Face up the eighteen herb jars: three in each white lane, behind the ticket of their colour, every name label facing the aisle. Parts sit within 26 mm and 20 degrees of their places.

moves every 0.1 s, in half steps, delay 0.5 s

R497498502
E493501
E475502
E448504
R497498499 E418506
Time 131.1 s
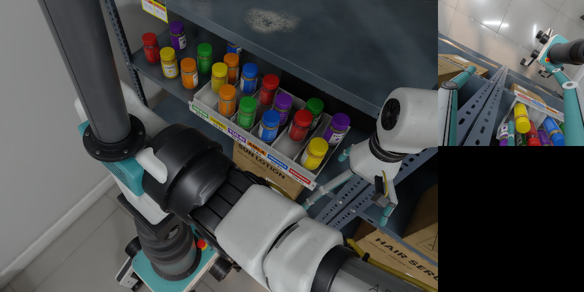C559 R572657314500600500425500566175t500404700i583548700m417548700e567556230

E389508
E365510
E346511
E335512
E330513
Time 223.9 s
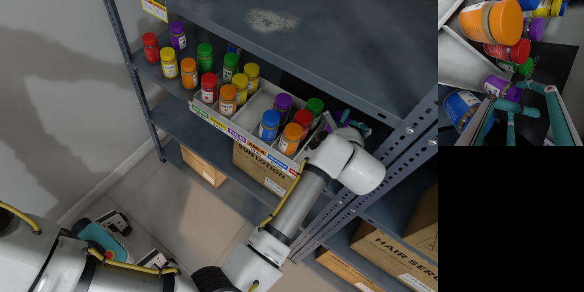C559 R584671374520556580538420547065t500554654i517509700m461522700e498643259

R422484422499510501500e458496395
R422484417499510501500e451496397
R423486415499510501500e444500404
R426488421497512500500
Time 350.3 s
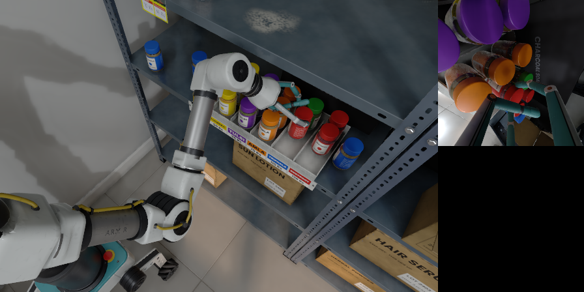C559 R558670383570570515571431489065t500554654i517508700m461522700e470666304

R492472438500434500500
R503474429500430500500
R517480423500426500500
R525482420500426500500
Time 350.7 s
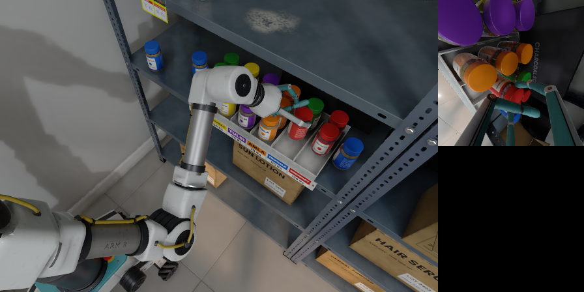C559 R556665378565569532571430506065t500554654i517508700m461522700e473669290

R534486422500426500500
R538492426500428500500
R541500438499432501500
R542506449499436501500
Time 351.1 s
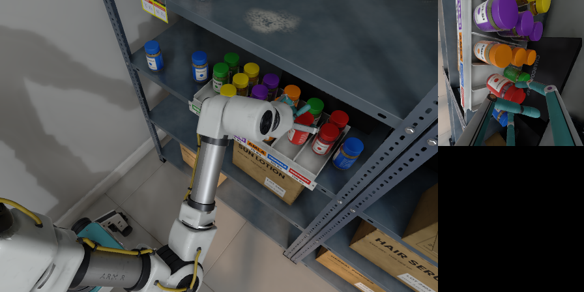C559 R555662368547569555563430534065t500554654i517508700m461522700e478667268

R537514466500442500500
R533524479500450500500
R522536493500460500500
R516542504499468499500
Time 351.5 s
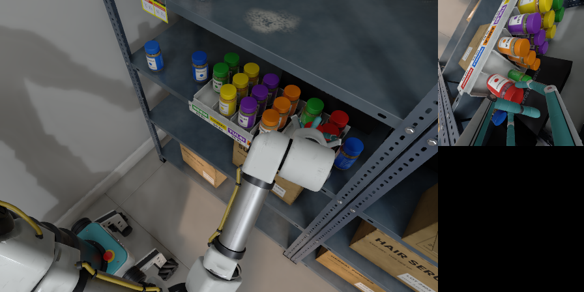C559 R560661355520569569543430557065t500554654i517508700m461522700e486656251

R505540507499478499500
R497530503
R494514500
hold
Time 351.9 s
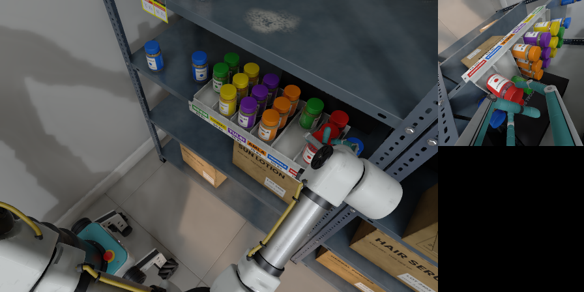C559 R566666351497569572523430568065t500554654i517508700m461522700e494647252

hold
hold
Ri506503499m489506500
Ri505503499
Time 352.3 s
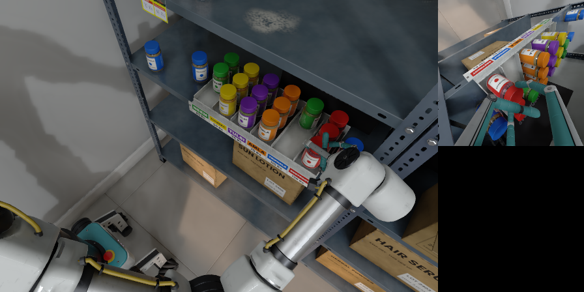C559 R566672352490570571516431570065t500554654i517508700m461522700e495646255

Rm489506500
R497498500i507504500m489507499
Ri504503501m495504500
Rm498502500
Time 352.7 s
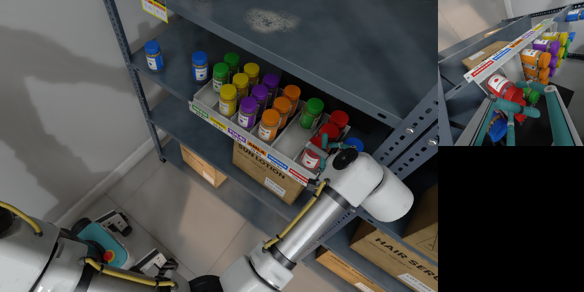C559 R566672352490570571516431570066t500554654i517508699m460522700e495646255

Rm502499500
hold
hold
hold
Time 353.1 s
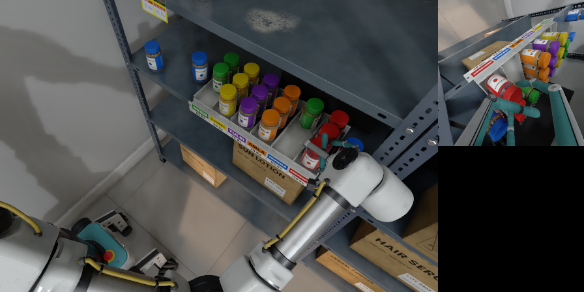C559 R566672352490570571516431570083t500554654i525513699m446531699e495646255

R493480502503508500500
R493466507504518501500
R494458527506524500500
R495464553506522500500
R500474582506518500500
R503484603506516500500
R503494615506512500500e505510589
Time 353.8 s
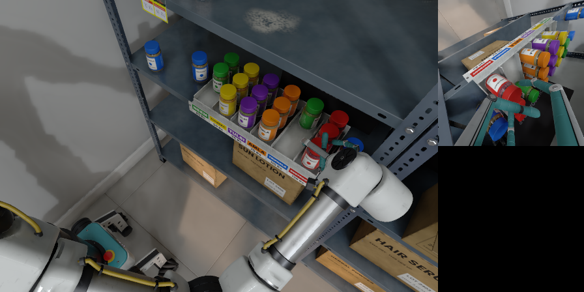C559 R566670352493569572519430569083t500554654i525514700m447530699e494647254

R503500615506508500500
R504502602504504498500
R503504579
R500500547503502497500
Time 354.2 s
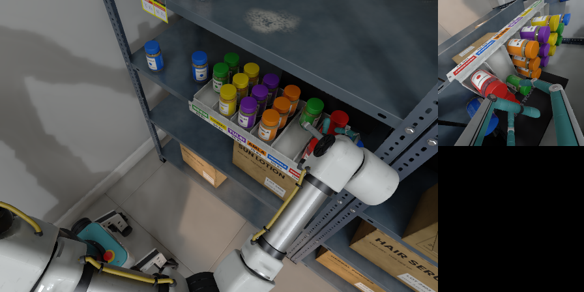C559 R567665364502567575527428564083t500554654i525514700m447530699e494649260

R497500521
hold
R497496500
hold
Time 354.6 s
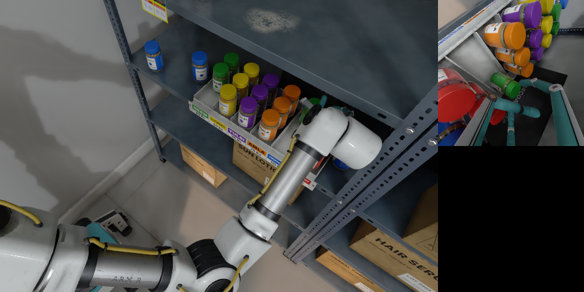C559 R568666383504565576530427561083t500554654i525514700m447530699e495649275

R497500500
R499516504
R497532509500500503500
R499536510
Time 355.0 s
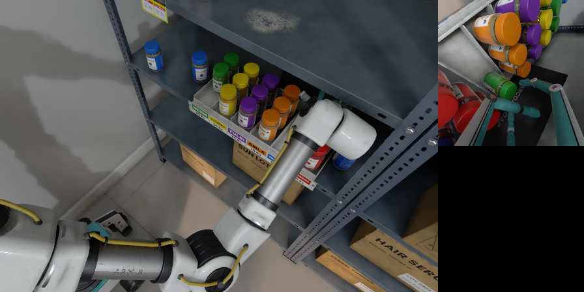C559 R569666385505564577529426560083t500554654i525514700m447530699e495649276

R497528509
R497514503
hold
hold
hold
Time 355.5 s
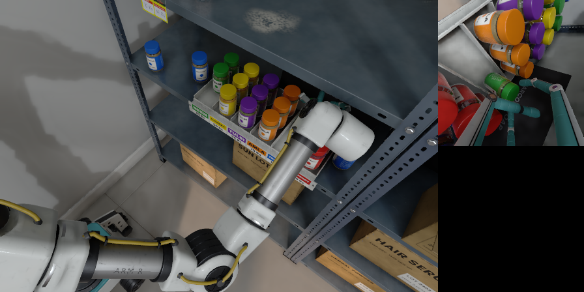C559 R569671387504564577530426560083t500554654i525514700m447530699e494650278

Ri493497500m510494500
Rm511494500
Ri493497500m511494500
Ri493496500m509495500
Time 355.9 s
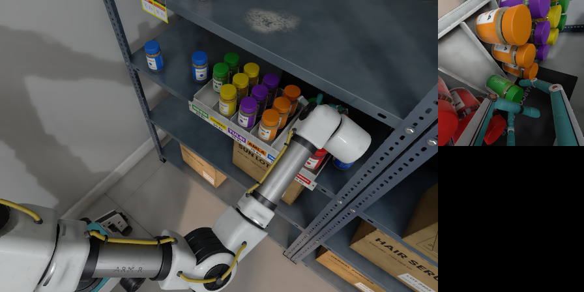C559 R569673387505564577530426560083t500554654i525514700m447530699e494651278

Rm508495500
Ri494496499m509495500
R497498500i491496498
Ri489496497
Ri488497496
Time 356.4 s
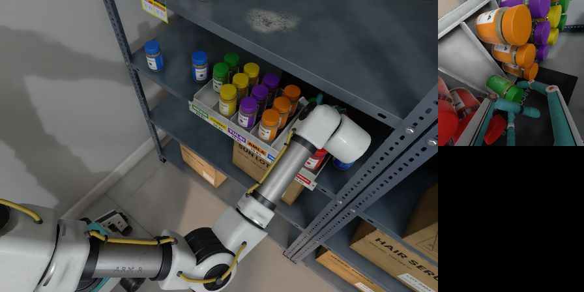C559 R569673387505564577530426560067t500554654i517510700m459523699e494651278

Ri487498496
Ri487499496
hold
hold
R497488500
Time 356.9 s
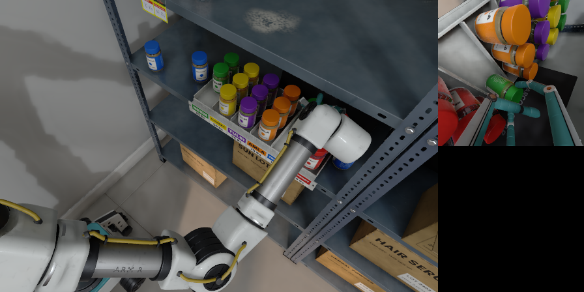C559 R569673387505564577530426560065t500554654i516508700m460522700e494650278

R497480500
R497478500
hold
hold
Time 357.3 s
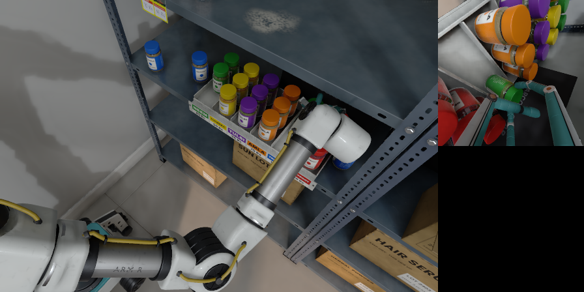C559 R569673387505564577530426560065t500554654i515508699m459522700e494651278

hold
R499494499
hold
hold
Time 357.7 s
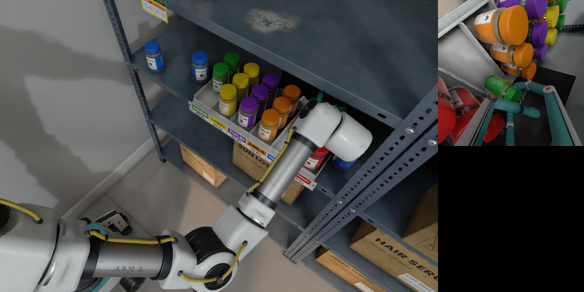C559 R569671387504564576530426560064t500554654i513506699m458522700e494650278

R482494487500504497500
R468490473499510499500
R452490455500516500500
R443486444500520500500
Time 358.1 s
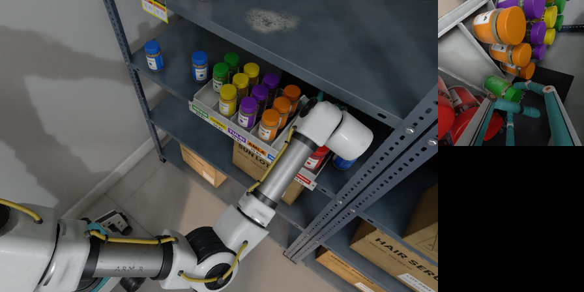C559 R569670387504564577530426560064t500554654i513506699m458522700e494650278

R434488433500522500500
R428486428500524500500
R425486422500526500500e438548423
R423488421500530500500
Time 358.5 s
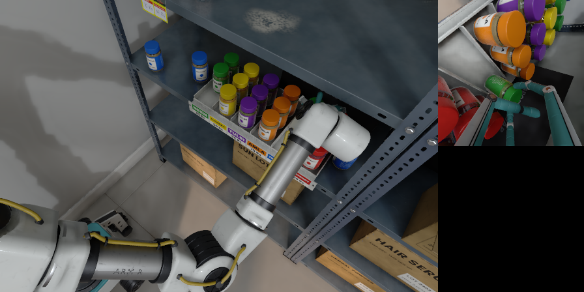C559 R566670384508565576532426560064t500554654i513506699m458522700e492653272

R425490425500532500500
R428492431500532500500
R430496446500532500500
R428498463499534501500
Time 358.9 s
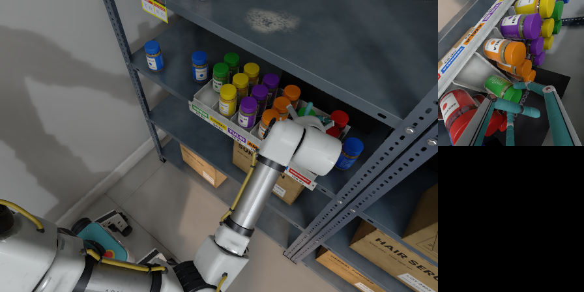C559 R556668373518565574540426554064t500554654i513506699m458522700e483661258

R422500490499536501500
R413500515500536500500
R404500539500536500500
R396500556500536500500
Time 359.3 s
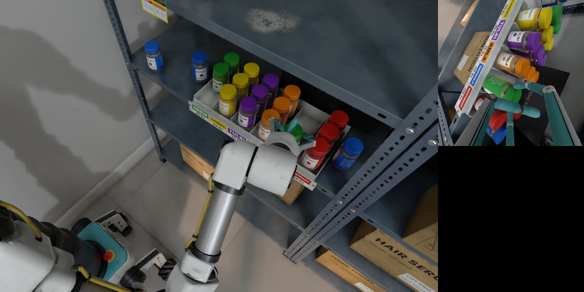C559 R544667360532564570549426546064t500554654i513506699m458522700e470669249

R391498571499536499500
R386496582499536499500
R383494591499536499500
R382490598500536500500
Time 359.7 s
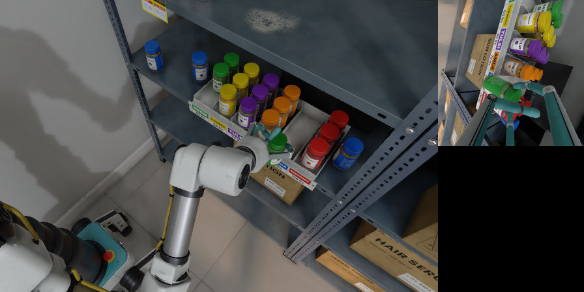C559 R532668358546565561559427534064t500554654i512506699m457522700e459677254

R382486601501534499500
R386484602501534499500
R395482602501534499500e413482641
R406480601500534500500e406470639
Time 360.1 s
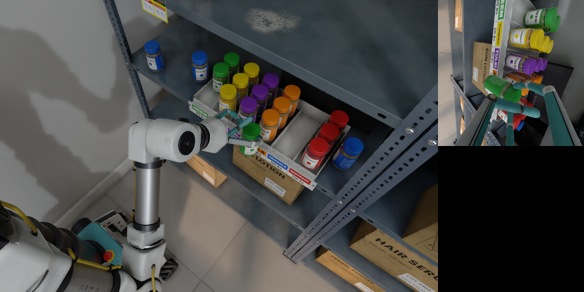C559 R514668370558565549565427521064t500554654i512506699m457522700e449683275

R425480602500532500500
R443480600500532500500
R471486596501532499500
R496494592501532499500e497438598
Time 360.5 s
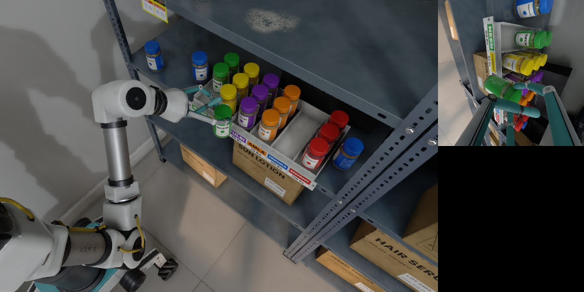C559 R495667386567565536568427507064t500554654i512506699m457522700e436683301

R520506584501530499500e515440584
R537516575500528500500e521442574
R539528558500526500500
R533536541501522499500
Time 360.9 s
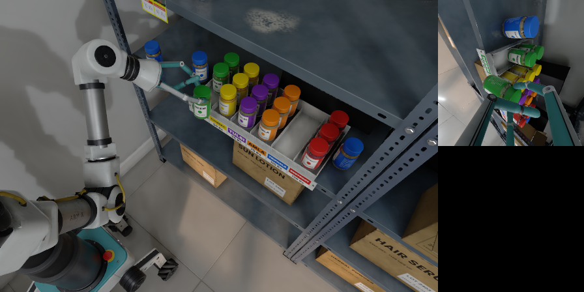C559 R483664403573565522568427493064t500554654i512506699m457522700e424675323

R519538520501514499500
R506532505501508499500
R499518499
hold
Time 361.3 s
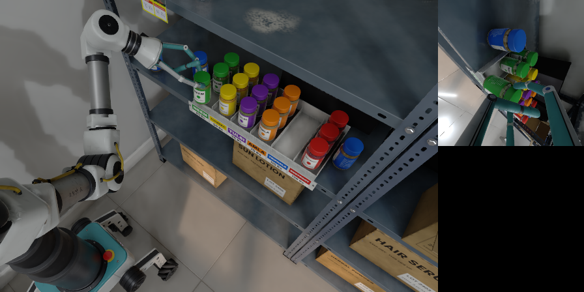C559 R487665417576564508565426481064t500554654i512506699m457522700e426665337

hold
R497500500
hold
Ri506503500m489506500
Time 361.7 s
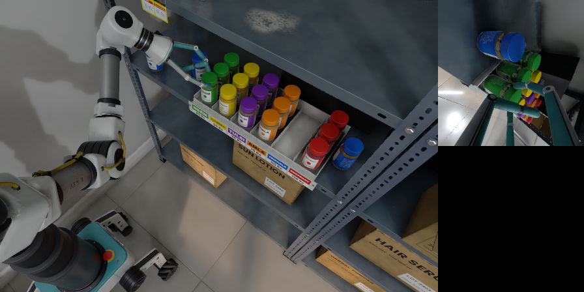C559 R491672420577564501562426474064t500554654i512506699m457522700e426663338

Ri505502499
Rm489506500
Ri507504500m493504499
Ri508506501m499502499
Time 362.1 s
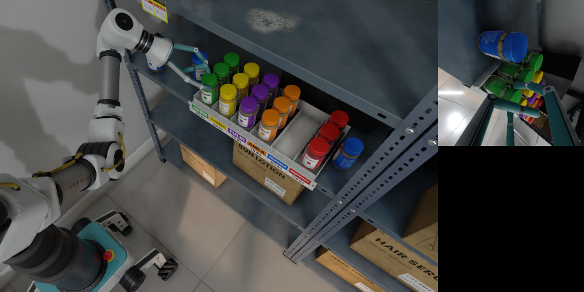C559 R491672420577564501562426474064t500554654i512506699m457523700e426663338

Rm502501499
Ri504503501m503500500
hold
hold
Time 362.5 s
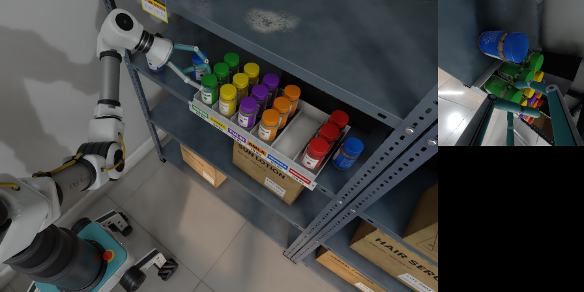C559 R491673420577564501562426474078t500554654i518509698m445529700e426663338

hold
hold
hold
R499500499
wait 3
R477496495500494500500
R456494495500488500500
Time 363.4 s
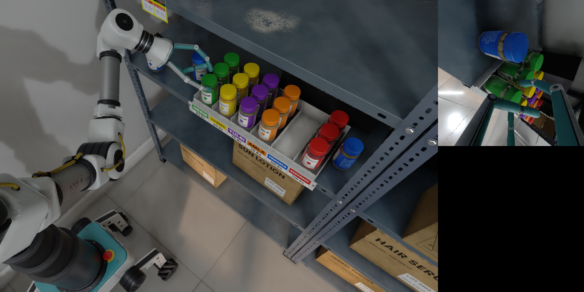C559 R491673420577564501562426474082t500554654i525514699m447530700e426663338

R432492500500478497500
R420490513500470497500
R410490526500460497500e476524473
R404490539500454497500e481520474
R401490548501450496500e485518475
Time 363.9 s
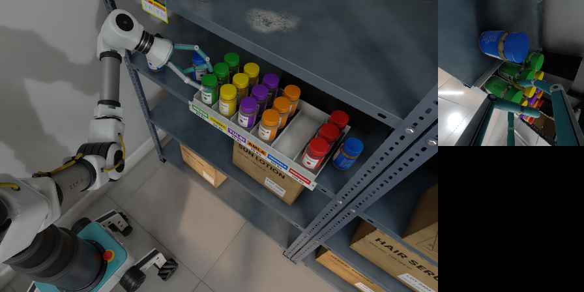C559 R489673420577564502563426475082t500554654i525514699m447530700e425665337

R400490558501448496500e491514481
R402488562503446497500e518510487
R405488565503444497500e527506492
R413490564503446497500e525502493
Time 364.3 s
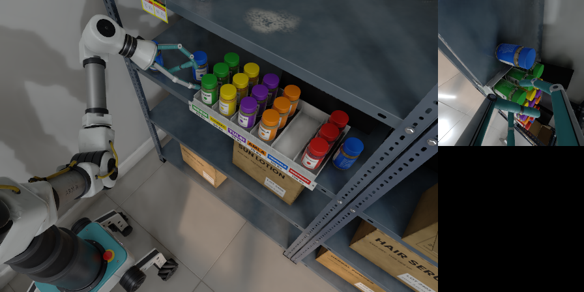C559 R476671424576563517565425487082t500554654i525514699m447530700e420669332

R417490563501448499500e518500498
R426490559501452499500e535494503
R435490552501458499500e543490507
R451492542503466500500e537490507
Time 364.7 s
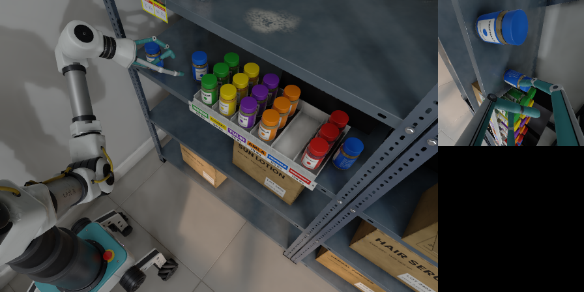C559 R458670436568561540564423507082t500554654i525514699m447530700e421671329

R463494531501474501500
R477496519501484501500
hold
hold
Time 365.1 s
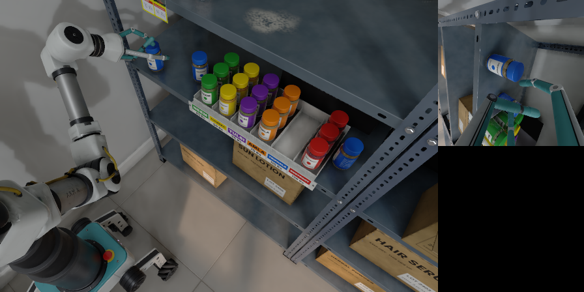C559 R444668448554559559558422525082t500554654i525514699m447530700e426670330

hold
hold
R502516504
R505532507
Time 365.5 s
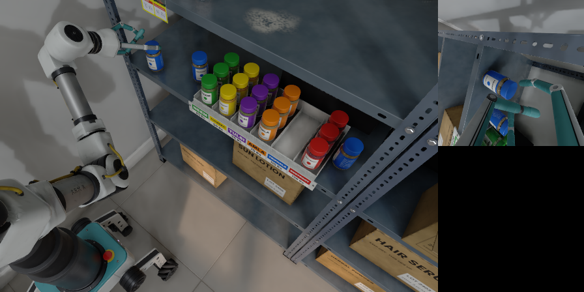C559 R437668454545559567553422533082t500554654i525514699m447530700e428669330

R506538508500500497500
R505528507
R502514504
R499506501500500500500
hold
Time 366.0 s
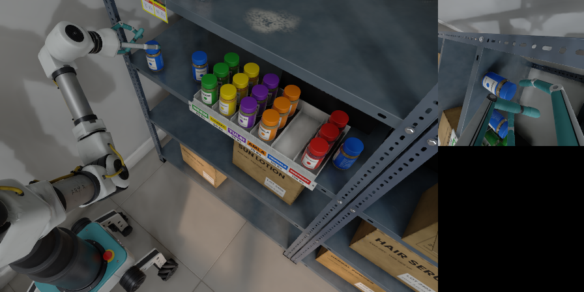C559 R437669454545559567553422533082t500554654i525514699m447530700e429670330

hold
hold
Ri495497501m510494500
Rm511494500
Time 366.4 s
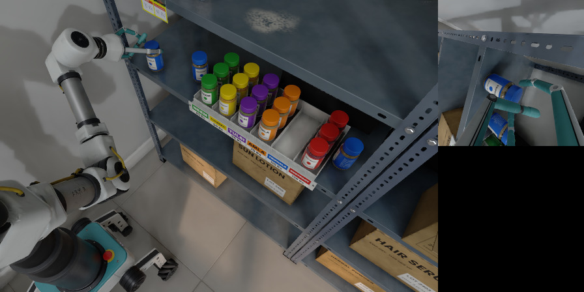C559 R438674456545558567553421533082t500554654i525514699m447530700e429670329

Ri494497501m511494500
Ri493496500m510494500
Ri493497499m509495500
Ri494497499m510494499
Ri491496498m511494499
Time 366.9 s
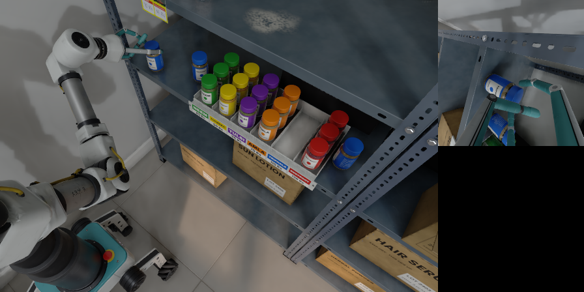C559 R438674456545559567553422533074t500554654i522512700m455526700e429670329

Ri489497497m511494498
Ri487498497m512495499
Ri486500496
Ri485501496m512497498
hold
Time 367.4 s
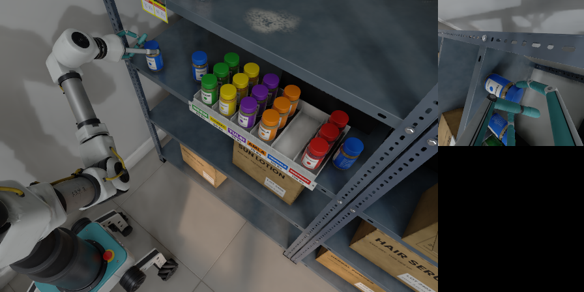C559 R438674456545559567553422533066t500554654i518509700m461522700e429670329

hold
R499488499
R499478499
hold
R497484500
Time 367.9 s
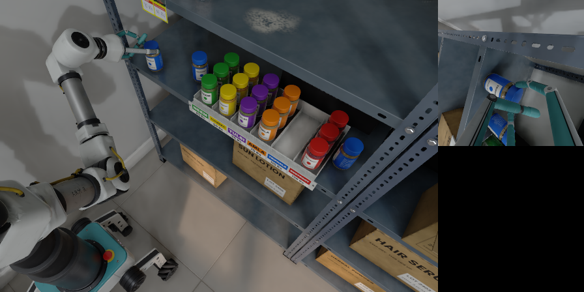C559 R438674456545559567553422533065t500554654i517509700m461522700e429670329

hold
hold
hold
R504496487
R510494477
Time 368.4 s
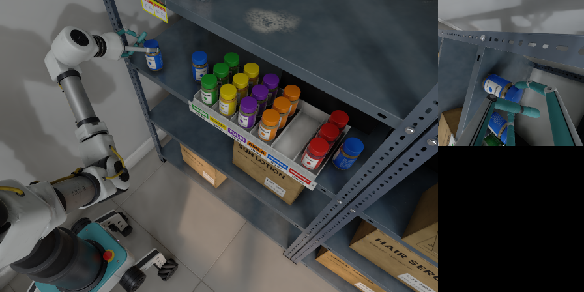C559 R438672455545559567553422533065t500554654i516508700m460522700e429670330

R521494460
R528492449500502500500e524518468
R533490438e528520461
R538490429497502500500e531522455
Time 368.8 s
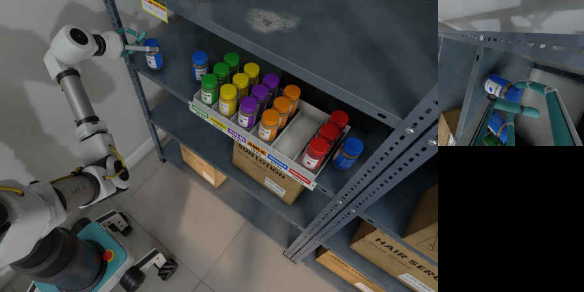C559 R438671456545559567553422533065t500554654i516508700m460522700e429670330

R545490419497502500500e530524446
R552488412e534526439
R560490406500504500500e538526432
R564490401e540524428
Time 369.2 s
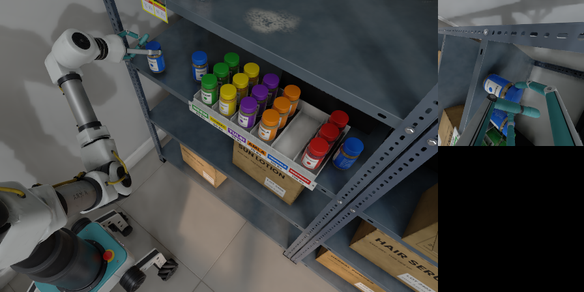C559 R442670449545559567553422532065t500554654i516508700m460522700e432673324

R570490398499504501500e542520422
R574490394e544516418
R579490391497504500500e546512412
R583492389e549508406
